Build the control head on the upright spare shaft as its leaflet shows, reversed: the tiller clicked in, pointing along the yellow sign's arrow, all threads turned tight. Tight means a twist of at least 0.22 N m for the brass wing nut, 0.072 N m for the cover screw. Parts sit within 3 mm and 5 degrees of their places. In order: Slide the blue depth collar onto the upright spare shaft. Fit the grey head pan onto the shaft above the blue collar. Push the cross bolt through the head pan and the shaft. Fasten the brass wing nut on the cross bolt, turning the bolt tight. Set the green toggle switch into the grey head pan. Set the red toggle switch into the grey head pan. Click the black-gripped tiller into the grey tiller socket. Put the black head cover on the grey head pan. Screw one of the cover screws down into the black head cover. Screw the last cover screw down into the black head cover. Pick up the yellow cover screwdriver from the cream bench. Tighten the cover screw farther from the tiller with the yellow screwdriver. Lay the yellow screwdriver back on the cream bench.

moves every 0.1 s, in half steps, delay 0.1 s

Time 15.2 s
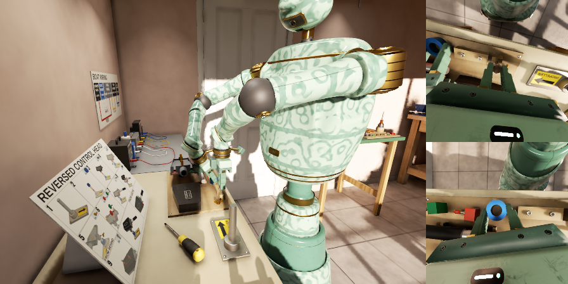C517 R504615475543587523546501411038e490526522 L510603438499600500521500402018e530512379

Le526572472
Le532578476
R502500500 Le535578484
Le539578492
Le544578501
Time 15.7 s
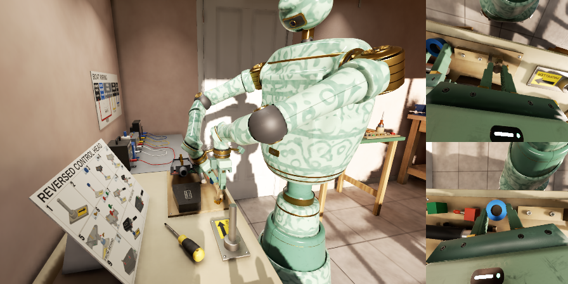C517 R504615475543587523546501411038e490527522 L510603439500600500521500402018e536529373

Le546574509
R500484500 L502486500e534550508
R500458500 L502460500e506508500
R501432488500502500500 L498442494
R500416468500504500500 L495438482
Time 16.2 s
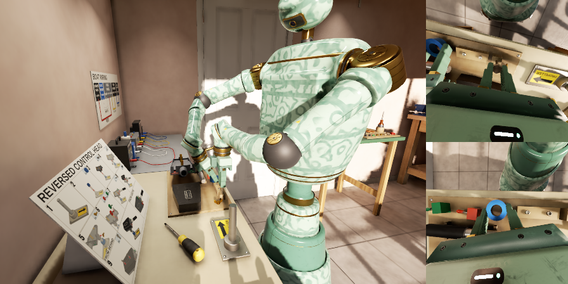C517 R504611475543587523546501411038e490524523 L510599438499600500521500402018e545543374

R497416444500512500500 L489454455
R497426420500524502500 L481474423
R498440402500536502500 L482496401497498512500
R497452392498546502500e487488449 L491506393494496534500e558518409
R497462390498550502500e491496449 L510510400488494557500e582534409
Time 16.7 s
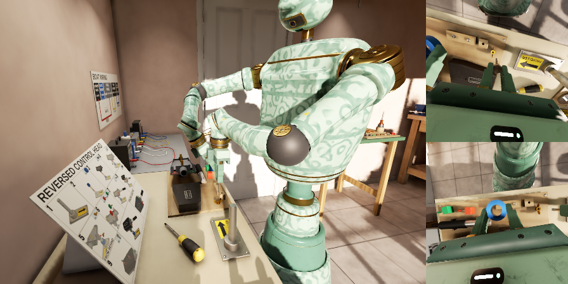C517 R503591458544588515530502404038e485514516 L506589423496600499522500402018e545537360

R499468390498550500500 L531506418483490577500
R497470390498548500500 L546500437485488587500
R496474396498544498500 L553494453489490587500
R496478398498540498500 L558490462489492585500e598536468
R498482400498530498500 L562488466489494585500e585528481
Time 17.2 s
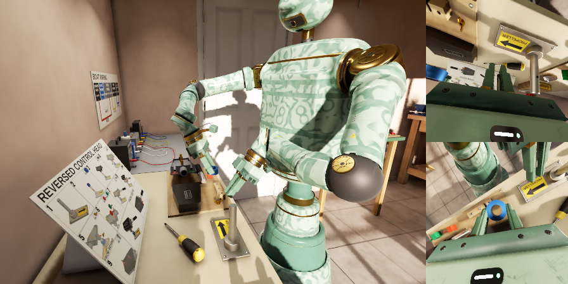C517 R502582429546588495486501401038e483512500 L514590402435574485528506404012e571548341

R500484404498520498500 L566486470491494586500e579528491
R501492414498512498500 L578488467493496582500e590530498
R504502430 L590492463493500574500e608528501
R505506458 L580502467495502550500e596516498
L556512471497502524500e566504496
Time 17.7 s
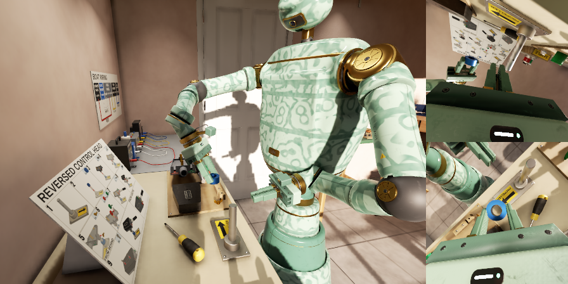C517 R502580405547587486469502405038e485512481 L533587392403510477524518405007e596555338

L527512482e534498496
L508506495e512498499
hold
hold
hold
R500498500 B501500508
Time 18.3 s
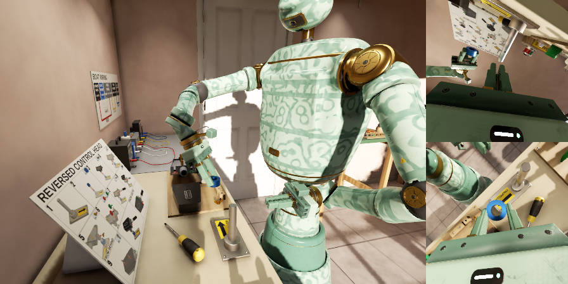C517 R502580403546588486469501405038e486513480 L541589388402499478521519404007e605555337

B502501523
B504501540
B505501554
B505502561
B505502560
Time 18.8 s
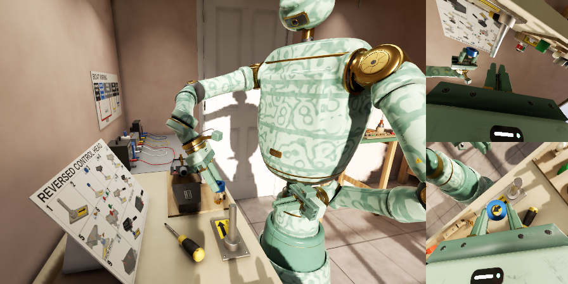C517 R507580392547588491480501402038e482513467 L547589382405499468531519407007e616555338

B505501552
B504501539
B502501521
hold
hold
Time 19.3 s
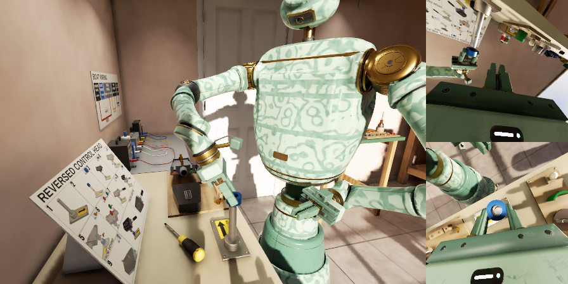C517 R516580377548588499496501400038e479513446 L557589373412499452547519414007e633555342

hold
hold
hold
hold
hold
